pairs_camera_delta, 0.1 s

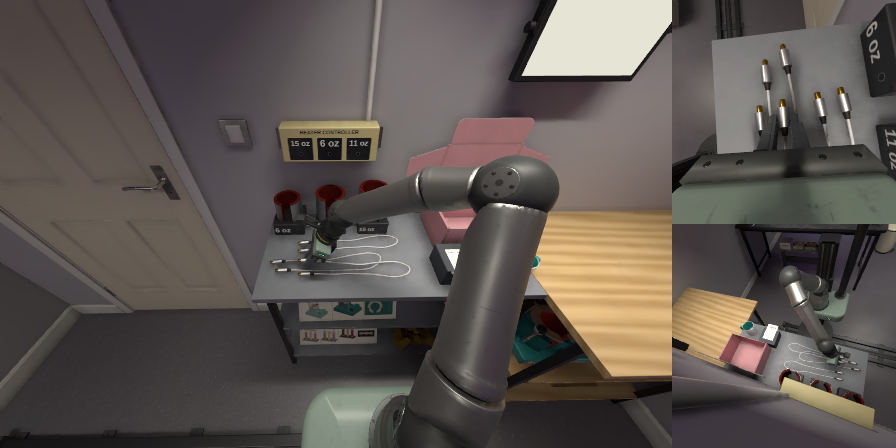R -91 115 732, -48 63 61, 1 -69 73, 17. Base. Head -1 43. Camera 1470, 0 -73 -68

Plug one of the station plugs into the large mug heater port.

position x=+5 y=-27 z=-17 rotation rx=+0.0 ry=+1.9 rz=+2.4 grip=-8 | base forward=+0 left=+0 turn_left=+0.0 | head pan=-0.1 tilt=+0.0
